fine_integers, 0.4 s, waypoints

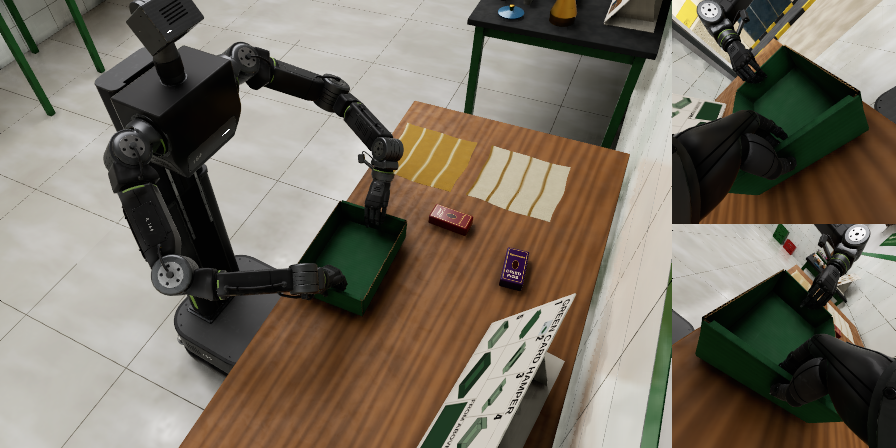R 533 -102 869, 0 0 -100, 1 100 0, 5, tips 12 28 104, 18 45 106, 3 47 104, -10 48 102, -24 49 92. L 509 187 868, 0 0 -100, -18 98 0, 18, tips 13 -33 104, 17 -75 107, 4 -51 105, -11 -61 102, -23 -64 91. Base. Camera 1052 -750 2075, -39 53 -75, 85 52 -7
53279,-10151,86937,223,31409,-39,526,1248,2805,10443,1824,4459,10556,299,4722,10430,-1030,4768,10216,-2365,4872,9153,50866,18717,86784,-2848,31272,-56,1788,1307,-3277,10370,1715,-7533,10716,392,-5117,10524,-1077,-6102,10169,-2312,-6399,9149,0,0,0

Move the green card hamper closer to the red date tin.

53217,-10342,86965,270,31397,32,0,1469,4633,9754,1699,3468,10153,334,4462,10284,-1043,4481,10137,-2356,4740,9114,50805,18503,86878,-2874,31260,14,326,1478,-4535,9871,1718,-7538,10715,402,-4152,10060,-1080,-6095,10170,-2319,-6380,9150,929,3862,-13
